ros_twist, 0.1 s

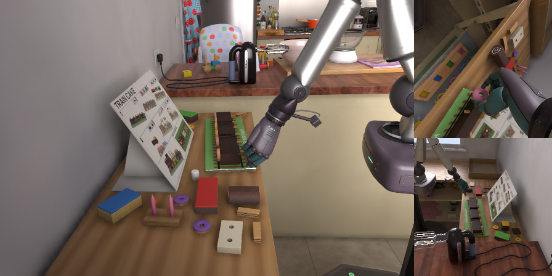R 461 26 62, 54 -45 -71, 9 87 -48, 21, tips 15 22 124, 15 71 125, 6 44 68, -10 41 61, -22 40 55. Base. Camera 355 858 494, 26 -88 -40, -96 -26 -4

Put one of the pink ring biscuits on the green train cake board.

twist: {linear: {x: -0.013, y: -0.077, z: 0.000}, angular: {x: -0.04, y: -0.45, z: 0.46}}
gripper: {position: 0.006}
thumb: {thumb_x: 0.000, thumb_y: 0.000, thumb_z: 0.000}
index: {index_x: 0.000, index_y: 0.000, index_z: 0.000}
middle: {middle_x: 0.000, middle_y: 0.000, middle_z: 0.000}
ring: {ring_x: 0.000, ring_y: 0.000, ring_z: 0.000}
little: {little_x: 0.000, little_y: 0.000, little_z: 0.000}
cmd_vel: {linear: {x: 0.000, y: 0.000}, angular: {z: 0.00}}
